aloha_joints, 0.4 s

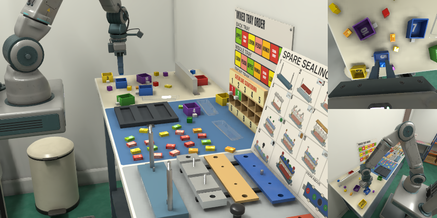R joints -17 28 24 118 -19 37 58, 408 264 75, 0 0 -100, -6 -100 0, 17. Torso joints 505. Base. Camera 205 -1472 558, 20 91 -36, 97 -22 -3
[-0.296, 0.492, 0.427, 2.060, -0.327, 0.652, 1.005, 0.15, 0.505, 0.000, 0.000, 0.000]

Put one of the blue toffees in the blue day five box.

[-0.301, 0.497, 0.427, 2.051, -0.328, 0.653, 1.007, 0.11, 0.505, 0.000, 0.000, 0.000]
